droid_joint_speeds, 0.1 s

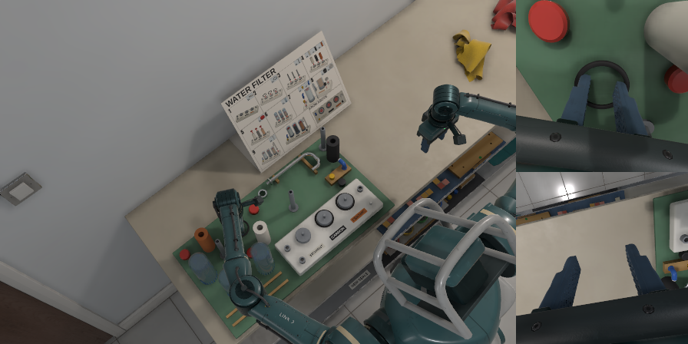R joints 101 78 -80 116 102 -108 40, 360 -360 1063, 0 0 -100, 0 100 0, 53. L joints 81 21 -90 49 86 -82 87, 613 199 854, 0 0 -100, -86 52 0, 27. Torso joints 381. Base. Camera -39 374 2393, 44 -20 -88, -62 -78 -13

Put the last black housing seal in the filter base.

[0.02, -0.03, 0.01, -0.04, 0.01, -0.03, 0.00, 0.51, 0.49, 0.11, -0.20, 0.25, 0.35, -0.27, -0.44, 0.73, -0.006, 0.000, 0.000, 0.00]
